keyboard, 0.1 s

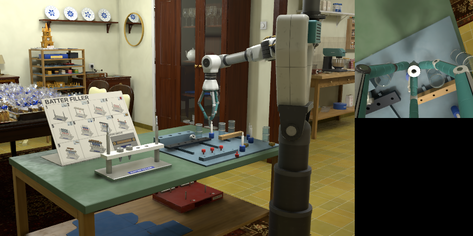R 174 399 2090, 0 100 0, 97 0 -26, 21, tips 0 -17 199, 14 9 199, -15 9 199. Base. Camera 507, 0 19 98, 100 0 0

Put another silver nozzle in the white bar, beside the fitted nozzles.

> a9 r9 s13 x15
